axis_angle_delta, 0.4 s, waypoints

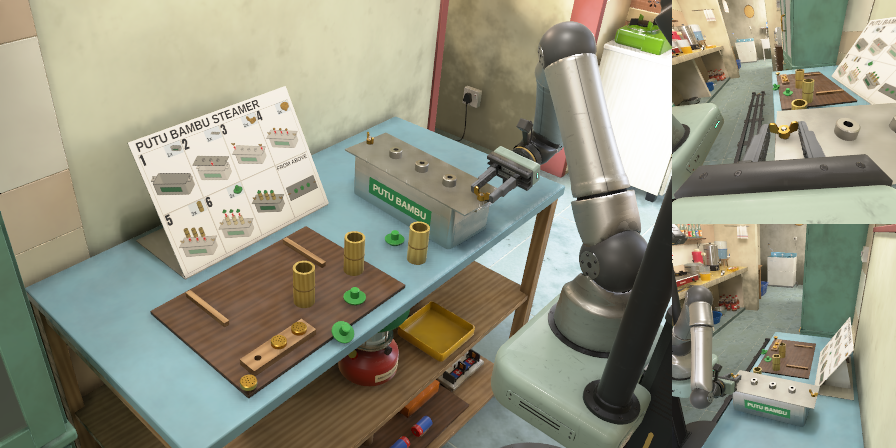R 374 -111 134, 8 96 -27, 100 -8 2, 40. Camera -256 1012 896, 57 -59 -57, -71 -70 2

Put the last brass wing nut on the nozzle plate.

position: 0.0 0.0 0.0; rotation: -1.00 0.08 -0.01 2.3; gripper: 5.0
